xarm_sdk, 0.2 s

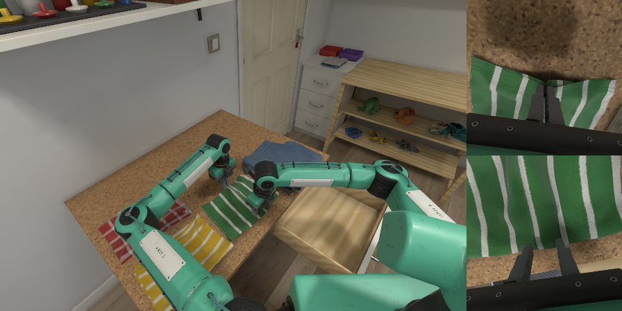R 503 185 825, 8 8 -99, 71 -70 0, 35. L 625 315 828, -7 -6 -100, 72 -69 -1, 4. Base. Camera -14 248 1555, 75 3 -66, 0 -100 -4
right.set_servo_cartesian([502.7, 185.2, 824.7, 180.0, -6.7, 45.4])
right.set_gripper_position(271)
left.set_servo_cartesian([625.5, 314.7, 827.7, -179.6, 5.3, 46.1])
left.set_gripper_position(31)
base.move(0.0, 0.0, 0.0)

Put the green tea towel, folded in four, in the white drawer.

right.set_servo_cartesian([501.3, 184.6, 824.7, 179.9, -4.8, 45.4])
right.set_gripper_position(403)
left.set_servo_cartesian([625.4, 314.7, 827.6, -179.6, 5.3, 46.2])
left.set_gripper_position(0)
base.move(-0.1, -0.1, 0.0)
